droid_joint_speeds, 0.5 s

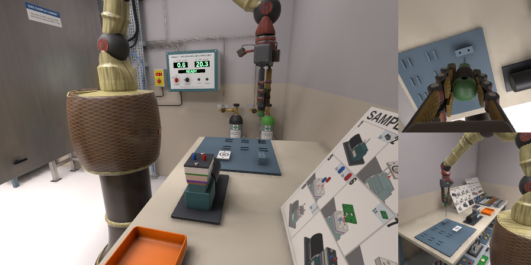R joints 19 16 44 69 0 50 7, 624 -204 244, 0 0 -100, -44 -90 0, 30. Torso joints 412. Camera 426 -908 336, -4 96 -28, 100 3 -3

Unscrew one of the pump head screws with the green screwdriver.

[0.23, -0.22, -0.06, 0.15, 0.01, 0.15, 1.51, 1.00, 0.000]
